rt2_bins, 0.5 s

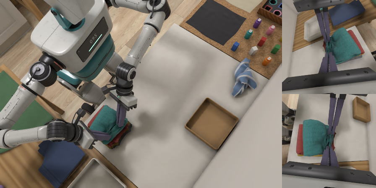R 392 -317 92, 36 30 -88, 93 -22 30, 3. L 410 -236 94, 13 -61 -78, -93 21 -31, 4. Base. Camera 692 -330 1065, -26 25 -93, 85 52 -10

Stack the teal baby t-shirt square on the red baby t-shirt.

0 128 127 124 128 128 130 218 128 128 124 128 128 129 218 128 128 128
